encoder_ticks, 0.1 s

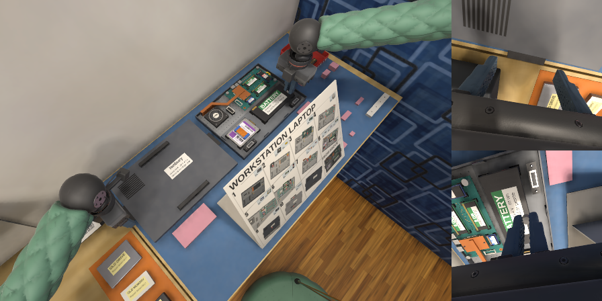R joints 83 78 -102 109 82 -72 123, 645 -537 112, 0 0 -100, -100 0 0, 9. L joints 60 38 -76 104 66 -90 -27, 730 115 67, 0 0 -100, -100 0 0, 80. Torso joints 801. Base. Camera 401 -6 793, 31 -29 -90, -71 -70 -2
2993,2932,883,3293,2977,1226,3452,9,2734,2481,1179,3231,2797,1026,1741,80,801,0,0,2048

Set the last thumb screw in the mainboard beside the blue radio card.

3017,2870,862,3269,2987,1226,3483,0,2734,2481,1179,3232,2797,1026,1742,80,800,0,0,2048
